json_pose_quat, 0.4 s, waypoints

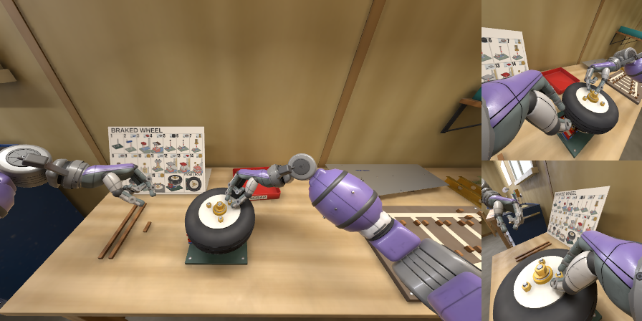R 492 27 991, -41 59 -69, 77 63 8, 7, tips 18 31 125, 15 62 126, 6 43 74, -10 40 66. L 454 247 1046, -32 -67 -67, -90 43 0, 9, tips 15 -30 125, 15 -64 125, 6 -44 74, -10 -40 66. Base. Head 0 34. Camera 164 0 1359, 83 0 -56, 0 -100 0
{"right": {"position": [0.492, 0.027, 0.991], "rotation": [0.336, -0.380, -0.838, -0.202], "gripper": 0.007, "thumb": [0.018, 0.031, 0.125], "index": [0.015, 0.062, 0.126], "middle": [0.006, 0.043, 0.074], "ring": [-0.010, 0.040, 0.066]}, "left": {"position": [0.454, 0.247, 1.046], "rotation": [0.346, 0.489, -0.771, 0.217], "gripper": 0.009, "thumb": [0.015, -0.030, 0.125], "index": [0.015, -0.064, 0.125], "middle": [0.006, -0.044, 0.074], "ring": [-0.010, -0.040, 0.066]}, "base": [0.000, 0.000, 0.000], "head": [0.001, 0.600]}

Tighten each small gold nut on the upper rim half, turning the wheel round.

{"right": {"position": [0.492, 0.029, 0.986], "rotation": [0.334, -0.379, -0.839, -0.202], "gripper": 0.000, "thumb": [0.015, 0.038, 0.125], "index": [0.016, 0.059, 0.125], "ring": [-0.010, 0.040, 0.065]}, "left": {"thumb": [0.014, -0.029, 0.124]}}
